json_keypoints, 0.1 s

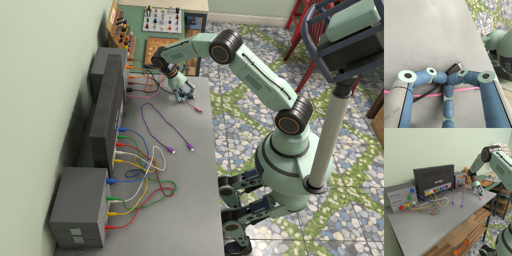R 353 -316 7, -52 5 -85, -35 90 27, 2, tips 0 -10 133, 6 4 130, -8 6 132. Base. Camera 481 931 1123, -9 -68 -73, -100 4 9
{"arm": {"points": [415.8, -321.4, 108.6, 356.8, -325.6, 3.6, 349.1, -305.7, 9.5], "thumb": [0.0, -10.1, 132.5], "index": [5.8, 3.5, 130.0], "middle": [-8.2, 6.1, 132.1]}, "base": [0.0, 0.0, 0.000]}

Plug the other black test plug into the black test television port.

{"arm": {"points": [415.9, -321.3, 115.6, 356.4, -324.6, 10.9, 349.4, -306.7, 16.2], "thumb": [0.0, -8.1, 130.5], "index": [6.0, 3.7, 131.1], "middle": [-5.2, 3.2, 129.9]}, "base": [0.1, 0.0, 0.000]}
